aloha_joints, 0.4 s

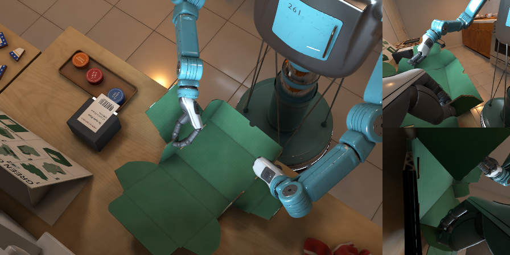R joints 33 31 -45 96 24 -32 -55, 589 -132 66, 86 -15 -49, 14 99 -5, 0, tips 16 39 124, 24 51 124, 5 51 124. L joints 65 16 -51 38 95 -96 -60, 484 137 67, -51 -5 -86, -9 100 -1, 0, tips 14 -39 124, 18 -51 124, 4 -53 125. Torso joints 364. Base. Camera 992 265 1382, -32 -27 -91, -60 80 -2
[1.135, 0.273, -0.889, 0.665, 1.664, -1.681, -1.048, 0.00, 0.014, -0.039, 0.124, 0.018, -0.051, 0.124, 0.004, -0.053, 0.125, 0.574, 0.540, -0.787, 1.678, 0.425, -0.552, -0.960, 0.00, 0.016, 0.039, 0.124, 0.024, 0.051, 0.124, 0.005, 0.051, 0.124, 0.364, 0.000, 0.000, 0.000]

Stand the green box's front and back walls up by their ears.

[1.187, 0.197, -0.909, 0.467, 1.645, -1.700, -1.134, 0.00, 0.018, -0.065, 0.111, 0.019, -0.035, 0.116, 0.005, -0.044, 0.120, 0.520, 0.545, -0.770, 1.689, 0.354, -0.508, -0.959, 0.00, 0.022, 0.068, 0.110, 0.020, 0.036, 0.116, 0.005, 0.043, 0.120, 0.363, 0.000, 0.000, 0.000]
